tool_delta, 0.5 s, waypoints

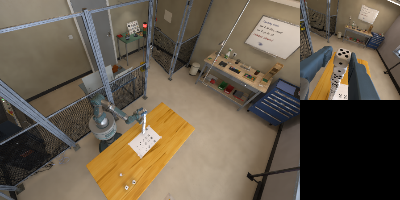R 41 1265 791, 67 34 66, 71 -2 -71, 49. Base. Camera 1926, 6 79 61, 100 -8 0

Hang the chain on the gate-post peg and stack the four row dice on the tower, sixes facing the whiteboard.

R557509464500500497509
